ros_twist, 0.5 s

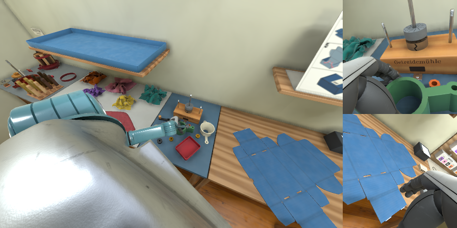R 385 -398 155, 0 0 -100, 100 0 0, 96, tips 15 -12 123, 21 106 124, 4 106 125. L 422 331 48, 36 -22 -90, -51 -86 0, 71, tips 15 -4 125, 24 -90 125, 6 -91 125. Base. Head 47 50. Camera 82 56 699, 44 47 -77, 73 -68 0

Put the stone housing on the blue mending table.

right_twist: {linear: {x: 0.000, y: 0.000, z: 0.000}, angular: {x: 0.00, y: 0.00, z: 0.00}}
right_gripper: {position: 0.096}
right_thumb: {thumb_x: 0.000, thumb_y: 0.000, thumb_z: 0.000}
right_index: {index_x: 0.000, index_y: 0.000, index_z: 0.000}
right_middle: {middle_x: 0.000, middle_y: 0.000, middle_z: 0.000}
left_twist: {linear: {x: 0.000, y: 0.000, z: 0.002}, angular: {x: 0.00, y: 0.00, z: 0.00}}
left_gripper: {position: 0.088}
left_thumb: {thumb_x: -0.005, thumb_y: 0.077, thumb_z: 0.005}
left_index: {index_x: 0.003, index_y: -0.046, index_z: 0.000}
left_middle: {middle_x: -0.001, middle_y: -0.045, middle_z: 0.002}
cmd_vel: {linear: {x: 0.000, y: 0.000}, angular: {z: 0.000}}
head: {pan: 0.00, tilt: 0.00}
